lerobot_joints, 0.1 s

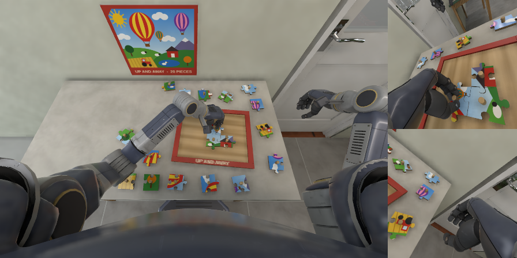R joints 86 42 -59 101 49 -83 -11, 442 -434 135, 0 0 -100, 100 0 0, 27, tips 15 26 124, 21 68 126, 4 68 125, -12 69 122, -28 70 109. L joints 8 30 -54 86 38 -67 -17, 432 -93 31, -4 -5 -100, -44 90 -3, 6, tips 15 -34 124, 24 -56 126, 6 -55 125, -10 -41 61, -21 -40 55. Torso joints 594. Base. Head 0 62. Camera 97 -2 636, 47 0 -88, 0 -100 0
{"right_j1.pos": 86.3, "right_j2.pos": 42.2, "right_j3.pos": -58.7, "right_j4.pos": 101.1, "right_j5.pos": 48.7, "right_j6.pos": -82.8, "right_j7.pos": -11.2, "right_grip.pos": 28, "right_thumb_x.pos": 15.0, "right_thumb_y.pos": 26.0, "right_thumb_z.pos": 124.3, "right_index_x.pos": 21.0, "right_index_y.pos": 67.9, "right_index_z.pos": 125.9, "right_middle_x.pos": 4.1, "right_middle_y.pos": 67.8, "right_middle_z.pos": 125.2, "right_ring_x.pos": -12.4, "right_ring_y.pos": 68.5, "right_ring_z.pos": 121.7, "right_little_x.pos": -27.8, "right_little_y.pos": 69.9, "right_little_z.pos": 109.1, "left_j1.pos": 8.2, "left_j2.pos": 29.7, "left_j3.pos": -53.9, "left_j4.pos": 85.8, "left_j5.pos": 38.3, "left_j6.pos": -66.7, "left_j7.pos": -16.8, "left_grip.pos": 6, "left_thumb_x.pos": 15.1, "left_thumb_y.pos": -34.4, "left_thumb_z.pos": 124.1, "left_index_x.pos": 24.2, "left_index_y.pos": -55.8, "left_index_z.pos": 125.8, "left_middle_x.pos": 6.3, "left_middle_y.pos": -54.8, "left_middle_z.pos": 124.8, "left_ring_x.pos": -9.7, "left_ring_y.pos": -41.1, "left_ring_z.pos": 61.0, "left_little_x.pos": -21.3, "left_little_y.pos": -40.3, "left_little_z.pos": 55.1, "t1.pos": 593.8, "forward.pos": 0.0, "left.pos": 0.0, "turn_left.pos": 0.0, "pan.pos": 0.0, "tilt.pos": 62.0}

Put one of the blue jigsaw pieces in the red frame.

{"right_j1.pos": 86.3, "right_j2.pos": 42.2, "right_j3.pos": -58.7, "right_j4.pos": 101.2, "right_j5.pos": 48.7, "right_j6.pos": -82.8, "right_j7.pos": -11.2, "right_grip.pos": 28, "right_thumb_x.pos": 15.0, "right_thumb_y.pos": 25.7, "right_thumb_z.pos": 124.4, "right_index_x.pos": 20.9, "right_index_y.pos": 68.4, "right_index_z.pos": 125.5, "right_middle_x.pos": 4.1, "right_middle_y.pos": 67.8, "right_middle_z.pos": 125.2, "right_ring_x.pos": -12.5, "right_ring_y.pos": 68.4, "right_ring_z.pos": 121.8, "right_little_x.pos": -27.8, "right_little_y.pos": 70.6, "right_little_z.pos": 109.0, "left_j1.pos": 8.1, "left_j2.pos": 29.9, "left_j3.pos": -53.8, "left_j4.pos": 86.1, "left_j5.pos": 38.3, "left_j6.pos": -67.1, "left_j7.pos": -16.5, "left_grip.pos": 13, "left_thumb_x.pos": 15.1, "left_thumb_y.pos": -30.4, "left_thumb_z.pos": 124.1, "left_index_x.pos": 24.2, "left_index_y.pos": -59.8, "left_index_z.pos": 125.9, "left_middle_x.pos": 6.3, "left_middle_y.pos": -58.8, "left_middle_z.pos": 124.8, "left_ring_x.pos": -9.9, "left_ring_y.pos": -41.1, "left_ring_z.pos": 61.1, "left_little_x.pos": -21.0, "left_little_y.pos": -40.3, "left_little_z.pos": 55.0, "t1.pos": 593.8, "forward.pos": -0.1, "left.pos": 0.0, "turn_left.pos": 0.0, "pan.pos": 0.0, "tilt.pos": 61.9}
